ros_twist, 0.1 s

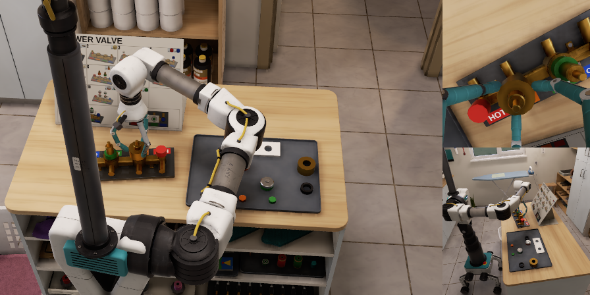R 528 99 82, 0 0 -100, 67 75 0, 50, tips 0 -31 199, 27 16 199, -27 16 199. Base. Camera -690 -415 1495, 66 14 -74, 21 -98 1

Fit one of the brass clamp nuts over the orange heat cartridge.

twist: {linear: {x: 0.000, y: 0.000, z: 0.000}, angular: {x: 0.00, y: 0.00, z: -2.17}}
gripper: {position: 0.035}
thumb: {thumb_x: 0.000, thumb_y: 0.000, thumb_z: 0.000}
index: {index_x: 0.000, index_y: 0.000, index_z: 0.000}
middle: {middle_x: 0.000, middle_y: 0.000, middle_z: 0.000}
cmd_vel: {linear: {x: 0.000, y: 0.000}, angular: {z: 0.00}}
